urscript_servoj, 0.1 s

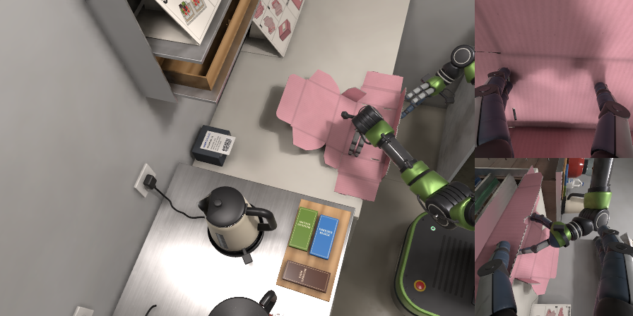R joints 45 -11 113 44 -102 -96, 424 -269 129, 55 83 -13, -5 19 98, 126, tips 0 -79 144, 12 74 147, -12 74 147. L joints -36 29 65 31 -67 119, 549 -180 16, 10 1 -100, 0 -100 -1, 126, tips 0 75 145, 12 -74 147, -12 -73 146. Torso joints 624. Base. Camera 471 605 1386, 30 -36 -88, -91 -38 -16
servoj([0.7829, -0.1869, 1.9759, 0.7656, -1.7727, -1.6788]) # right
rq_move(0) # right
set_thumb([0.000, -0.079, 0.144]) # right
set_index([0.012, 0.074, 0.147]) # right
set_middle([-0.012, 0.074, 0.147]) # right
servoj([-0.6361, 0.5000, 1.1320, 0.5329, -1.1684, 2.0776]) # left
rq_move(0) # left
set_thumb([0.000, 0.075, 0.145]) # left
set_index([0.012, -0.074, 0.147]) # left
set_middle([-0.012, -0.073, 0.146]) # left
set_torso([0.624])
set_base([0.000, 0.000, 0.0000])

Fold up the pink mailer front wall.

servoj([0.7092, -0.1589, 1.9634, 0.7396, -1.6838, -1.7147]) # right
set_thumb([0.000, -0.069, 0.148]) # right
servoj([-0.6320, 0.4953, 1.1041, 0.5453, -1.1560, 2.0496]) # left
set_thumb([0.000, 0.070, 0.147]) # left
set_middle([-0.012, -0.075, 0.146]) # left
set_base([0.000, 0.000, -0.0002])
